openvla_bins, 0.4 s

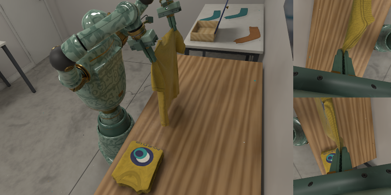R 26 -164 830, 45 66 60, 82 -4 -57, 2. L 142 -359 1020, 32 86 40, -85 7 53, 2. Base. Camera 947, -13 -74 -66

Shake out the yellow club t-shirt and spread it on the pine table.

122 138 140 132 119 137 0 124 136 141 134 120 138 0 128 128 128
